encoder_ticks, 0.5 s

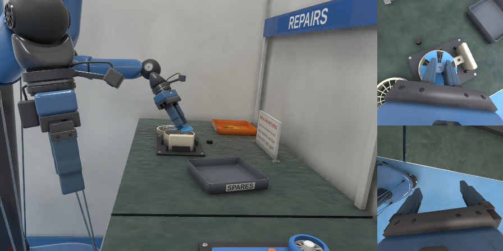R joints 34 8 103 5 -102 109, 451 -442 146, 17 -2 -98, 62 -78 12, 94. L joints 9 -15 108 17 -59 153, 474 221 84, 59 -16 -79, -25 -97 0, 23. Torso joints 777. Base. Camera 700 -825 335, -18 95 -24, 98 20 7
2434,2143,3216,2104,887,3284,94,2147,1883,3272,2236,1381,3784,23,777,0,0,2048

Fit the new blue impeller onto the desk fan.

2433,2143,3215,2104,887,3284,94,2148,1885,3253,2239,1398,3779,0,777,0,0,2048
